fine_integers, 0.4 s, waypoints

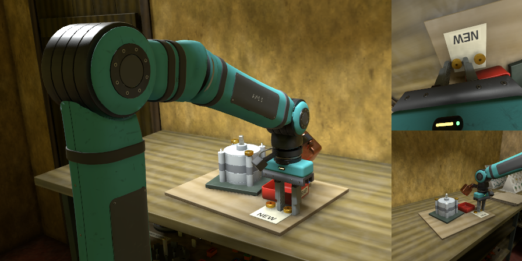R 588 -51 26, 0 0 -100, 21 98 0, 31. Camera -375 -445 509, 80 54 -26, 54 -84 -7
58825,-5053,2569,-3266,-31234,-35,3068

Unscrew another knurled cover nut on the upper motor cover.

60150,-3384,10433,-9944,-29773,-43,3068
